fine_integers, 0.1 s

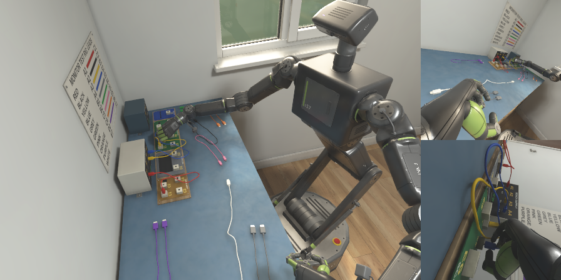R 650 -525 42, 78 -44 -44, 54 83 13, 8, tips 18 31 107, 18 64 107, 7 44 74, -10 40 66, -22 39 59. L 442 363 136, -49 -71 -50, -82 57 0, 16, tips 17 -25 106, 17 -68 108, 6 -44 74, -10 -40 66, -22 -39 60. Base. Camera 787 588 898, -28 -71 -65, -90 43 -9
65030,-52460,4199,6637,19281,-2296,810,1762,3054,10661,1772,6365,10709,667,4364,7382,-1006,4012,6597,-2170,3940,5869,44176,36297,13633,9917,-19080,5742,1564,1702,-2519,10620,1710,-6811,10772,635,-4354,7416,-992,-4000,6603,-2151,-3902,5953,0,0,0

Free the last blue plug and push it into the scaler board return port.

65095,-52294,4148,6622,19286,-2304,927,1759,3060,10637,1710,6558,10738,665,4367,7397,-1007,4013,6641,-2070,3937,5950,44200,36294,13619,9913,-19086,5751,1586,1684,-2464,10659,1659,-6892,10707,631,-4375,7420,-999,-4015,6592,-2098,-3918,5940,0,5,4
